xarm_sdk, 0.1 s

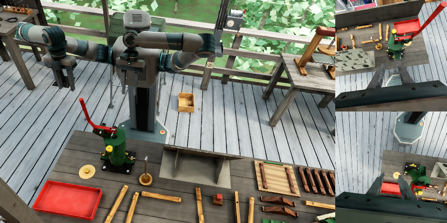R 531 -241 464, 9 0 -100, 0 100 0, 50. L 486 59 453, 34 0 -94, 0 -100 0, 44. Base. Camera 1307 310 1206, -69 -4 -72, -14 99 8
right.set_servo_cartesian([530.9, -241.4, 464.0, 180.0, 4.9, 179.9])
right.set_gripper_position(334)
left.set_servo_cartesian([486.1, 58.6, 452.6, -179.9, -20.1, -0.1])
left.set_gripper_position(292)
base.move(0.0, 0.0, 0.0)

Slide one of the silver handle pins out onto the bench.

right.set_servo_cartesian([530.7, -240.8, 438.9, 179.9, 4.9, 179.9])
left.set_servo_cartesian([486.7, 58.4, 428.3, -180.0, -20.1, -0.1])
base.move(-0.1, 0.0, 0.0)
